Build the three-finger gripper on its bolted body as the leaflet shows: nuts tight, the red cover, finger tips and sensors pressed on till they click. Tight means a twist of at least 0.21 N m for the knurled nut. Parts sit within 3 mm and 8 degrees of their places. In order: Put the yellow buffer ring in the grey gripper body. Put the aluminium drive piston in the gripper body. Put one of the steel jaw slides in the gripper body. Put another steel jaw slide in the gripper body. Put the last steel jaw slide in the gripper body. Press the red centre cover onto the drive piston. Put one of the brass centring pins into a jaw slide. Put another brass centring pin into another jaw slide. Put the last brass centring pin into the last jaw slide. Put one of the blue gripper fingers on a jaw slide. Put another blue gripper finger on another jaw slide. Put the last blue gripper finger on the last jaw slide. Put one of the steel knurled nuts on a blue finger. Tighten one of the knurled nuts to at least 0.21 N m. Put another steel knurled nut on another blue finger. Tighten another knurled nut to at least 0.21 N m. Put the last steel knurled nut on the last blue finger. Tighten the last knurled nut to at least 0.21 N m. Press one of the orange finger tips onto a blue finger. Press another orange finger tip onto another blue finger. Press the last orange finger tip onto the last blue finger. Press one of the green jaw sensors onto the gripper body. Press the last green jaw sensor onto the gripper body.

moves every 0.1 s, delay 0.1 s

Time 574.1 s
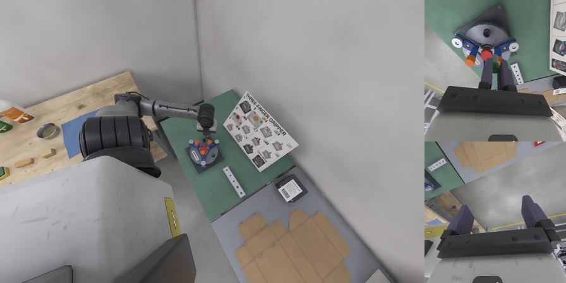C565 R573557155500600500536500407094e517514096 L488680344500600499600500497013e408620343 E570566

L487540507501493500500
L494534503
L498525501500499500500
L499513500
hold
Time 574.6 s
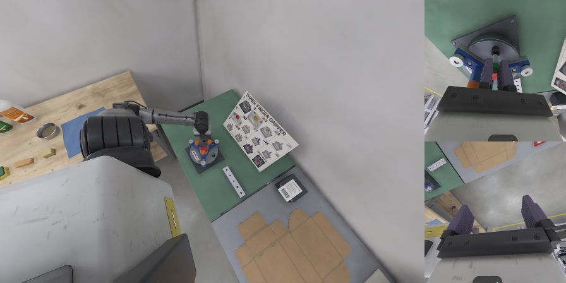C565 R573556155500600500536500407094e517514096 L484696346500600500600500503013e407626337 E570566

hold
hold
L501503501
L501506501501500500500
L501508500
L501508500
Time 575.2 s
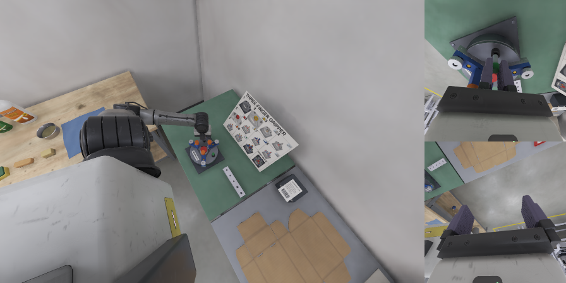C565 R573557155500600500536500407094e517514096 L485697346500600501600500503013e407627336 E570566

L500509500
L500509500
L500509500
L500509500
L500508500
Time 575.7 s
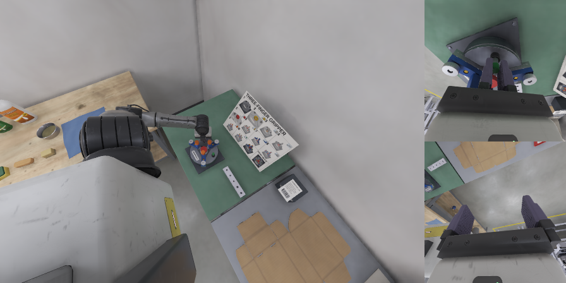C565 R573556155500600500536500407094e517514096 L485701346500600500600500503013e408628335 E570566

L500509500
hold
hold
L500503500
L500499499
L500498500
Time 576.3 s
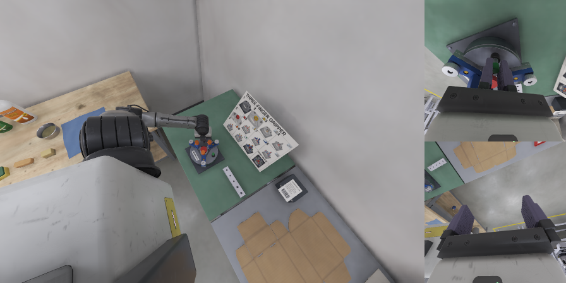C565 R573557155500600500536500407094e517514096 L485702346500600501600500503013e408628335 E570566

hold
hold
hold
L500498500500500500510
hold
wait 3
